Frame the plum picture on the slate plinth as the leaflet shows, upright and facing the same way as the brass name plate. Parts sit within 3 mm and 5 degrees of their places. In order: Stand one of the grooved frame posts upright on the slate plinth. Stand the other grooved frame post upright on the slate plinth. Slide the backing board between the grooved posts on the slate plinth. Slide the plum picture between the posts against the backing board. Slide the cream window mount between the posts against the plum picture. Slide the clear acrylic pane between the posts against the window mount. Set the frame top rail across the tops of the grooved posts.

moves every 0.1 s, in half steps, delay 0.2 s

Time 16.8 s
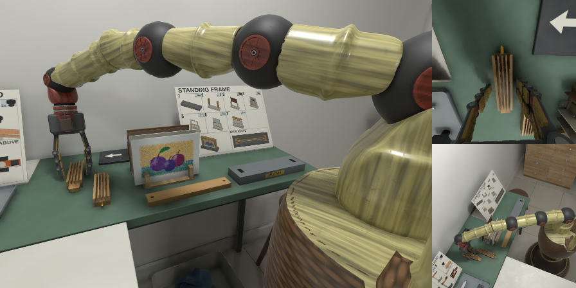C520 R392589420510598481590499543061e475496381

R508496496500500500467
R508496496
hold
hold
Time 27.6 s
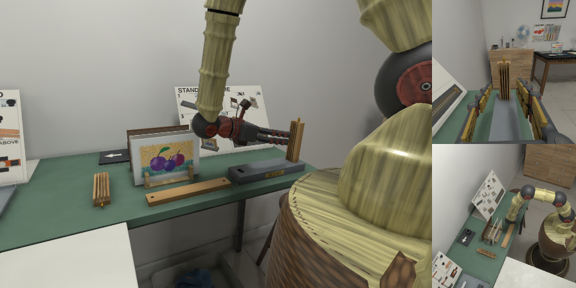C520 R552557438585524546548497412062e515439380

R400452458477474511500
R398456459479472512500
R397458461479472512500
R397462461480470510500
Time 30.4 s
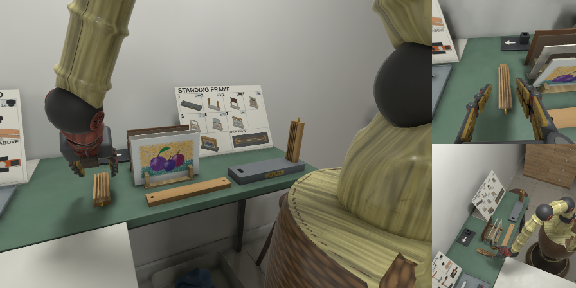C520 R426573389473572564591499541062e499433337

hold
R504498501
R504506501497498501500
R505520504
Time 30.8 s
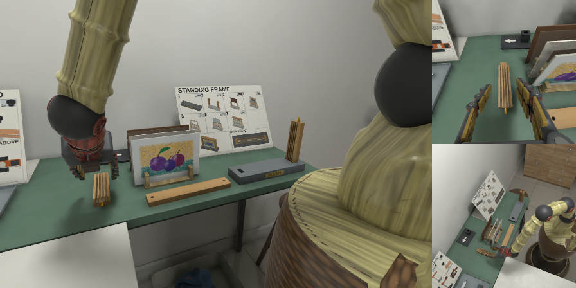C520 R426574389472572564591499541062e499433337

R505536504
R504550501
R503552497
R503542499
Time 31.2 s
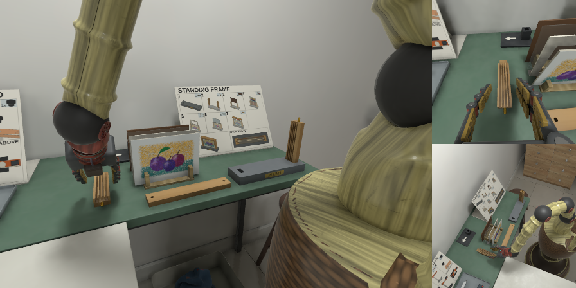C520 R426579390471572563591500542062e496438338

R503524499
R504508499
hold
hold
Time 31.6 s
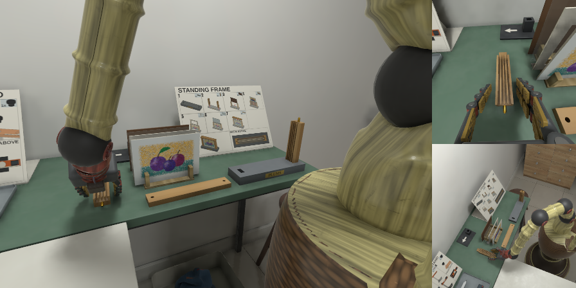C520 R427587390472572563591499542062e493443338

R502496501499500502467
hold
hold
hold
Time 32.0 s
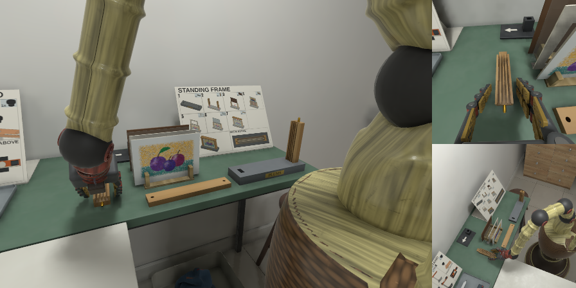C520 R427587390471572563591500542062e493443338

hold
hold
hold
hold
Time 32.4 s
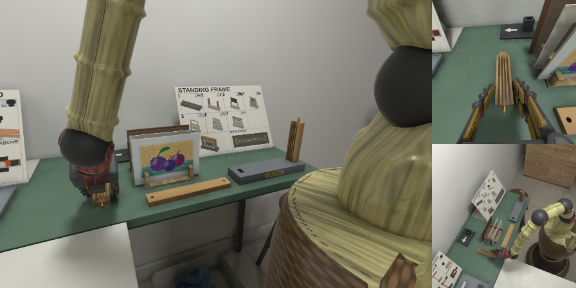C520 R427587390471572563591501542040e494443338

hold
hold
hold
hold
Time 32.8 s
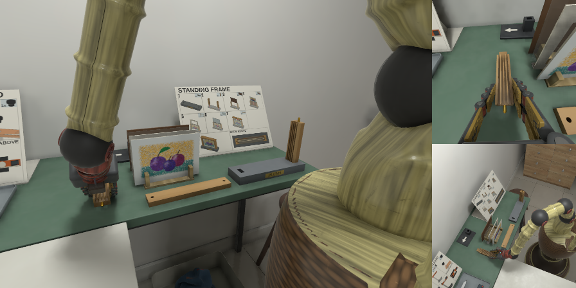C520 R427587390471572563591500542039e494443338

hold
hold
R506496500
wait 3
R502480501
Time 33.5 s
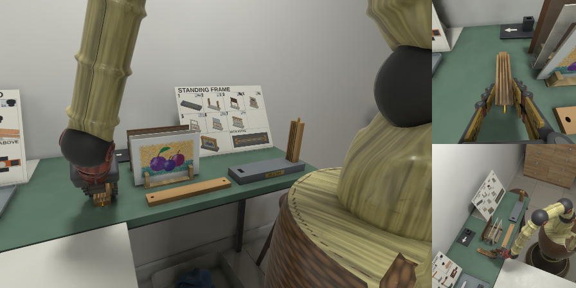C520 R427587390471572563591500542039e494443338

R502460501
R502428501
R504406499496502501500
R506388500490504505500
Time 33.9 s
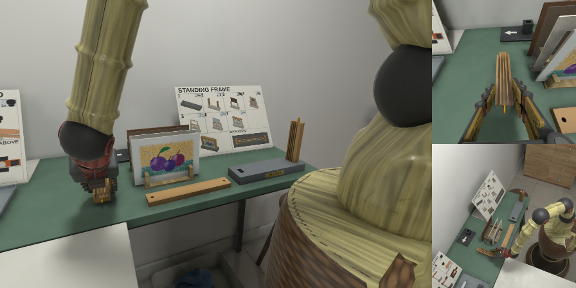C520 R427583390471572563591501542039e495441338

R509382503483508507500
R514382507476512509500
R516382508469514511500
R523386508466518512500
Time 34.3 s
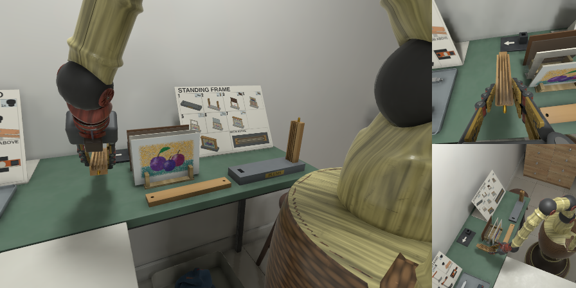C520 R428561390470576557592507538039e507425338

R526386509466520512500
R534392512467520510500
R538392513467520510500
R545396516467522510500
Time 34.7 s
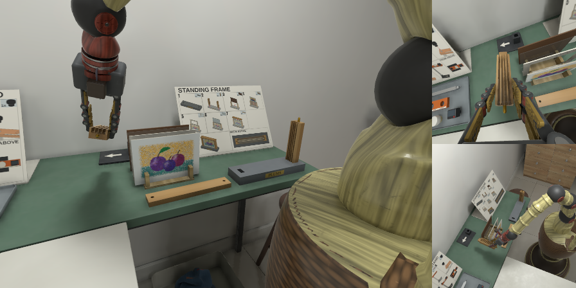C520 R434537392470586540595523521039e528405340

R550398519465522509500
R558404522465522509500
R564406524467524510500
R572412525468524508500
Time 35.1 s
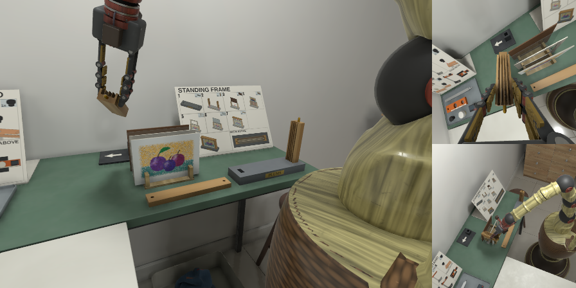C520 R443517395469592524595532500039e545397339

R579418527468524506500
R586426532470526507500
R593434536470526507500
R599444538470526507500
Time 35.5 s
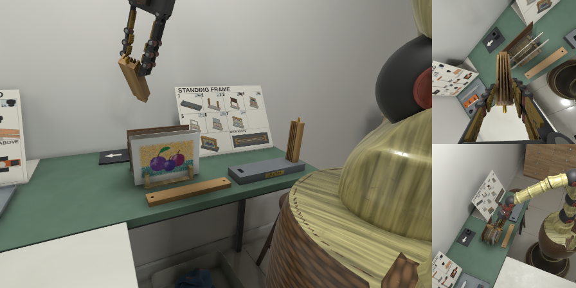C520 R456503400467594510591535479039e555394336

R605454540470526507500
R608468541472526507500
R610478542472526507500
R610492542472526507500
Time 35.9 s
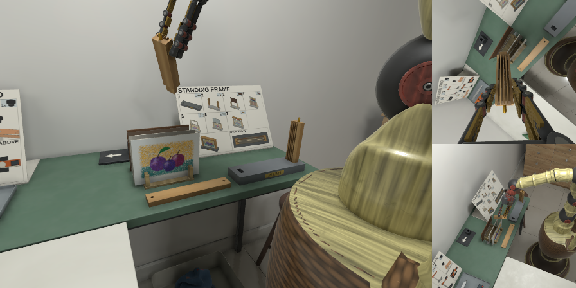C520 R476493407462592497583533456039e565393333

R610506542472526507500
R610522542472524507500
R607534541475522506500
R601550539475522506500
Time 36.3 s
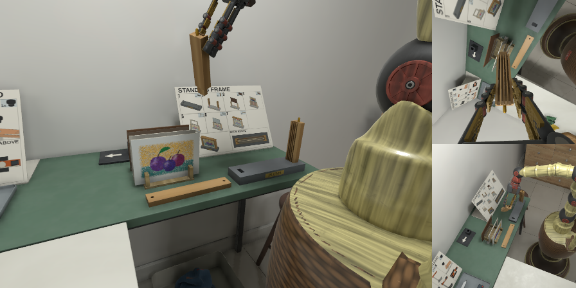C520 R497492415454588487572528436039e568393334

R594562534474522508500
R585576529474522508500
R574586525474520508500
R561596521475518506500
